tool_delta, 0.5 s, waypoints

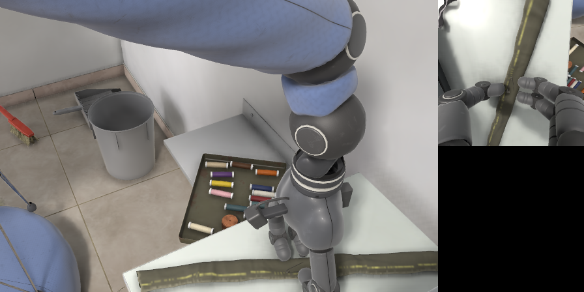R 110 568 372, 0 100 0, -27 0 96, 22, tips 0 -23 158, 15 21 160, -15 22 160. Camera 1318, 0 67 74, 100 0 0

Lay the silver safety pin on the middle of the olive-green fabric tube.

R501499458500500500522t500489501i500511500m500511500
